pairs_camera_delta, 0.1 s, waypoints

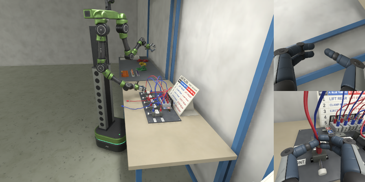R 109 -25 1814, 98 21 3, -5 34 -94, 0, tips 0 -9 128, 12 6 130, -12 8 130. L 263 -612 2232, 85 35 -40, 8 66 74, 23, tips 0 21 130, 12 -20 130, -12 -20 131. Base. Camera 804, 0 -91 -40

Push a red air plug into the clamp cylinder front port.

R: position x=-2 y=+7 z=+3 rotation rx=+0.1 ry=+0.3 rz=-0.4 thumb thumb_x=+0 thumb_y=+12 thumb_z=-8 index index_x=+0 index_y=-10 index_z=-5 middle middle_x=+0 middle_y=-9 middle_z=-5 | L: position x=+1 y=+0 z=+0 rotation rx=+0.0 ry=+0.0 rz=+0.1 grip=+1 thumb thumb_x=+0 thumb_y=+1 thumb_z=+0 index index_x=+0 index_y=+0 index_z=+0 middle middle_x=+0 middle_y=+0 middle_z=+0 | base forward=+0 left=+0 turn_left=+0.0
